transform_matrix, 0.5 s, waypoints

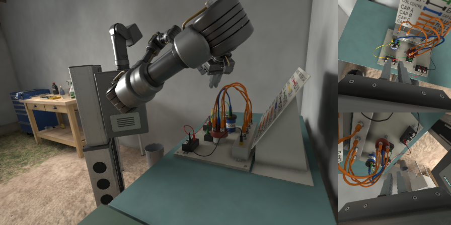R 442 -136 1130, -5 54 -84, -99 -12 -2, 12. L 491 148 1170, 41 -29 -87, -58 -81 0, 18. Base. Camera 140 -895 1237, 12 96 -26, 98 -15 -9
right matrix: 0.115 -0.992 -0.047 0.442 -0.831 -0.122 0.543 -0.136 -0.545 -0.023 -0.838 1.130; gripper: 0.012
left matrix: 0.704 -0.583 0.406 0.491 -0.504 -0.812 -0.293 0.148 0.500 0.002 -0.866 1.170; gripper: 0.018
base: 0.000 0.000 0.000

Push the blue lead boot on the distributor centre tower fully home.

right matrix: -0.254 -0.915 0.312 0.456 -0.598 0.403 0.693 -0.112 -0.760 -0.011 -0.650 1.046
left matrix: 0.704 -0.583 0.406 0.491 -0.504 -0.812 -0.293 0.150 0.501 0.002 -0.866 1.170
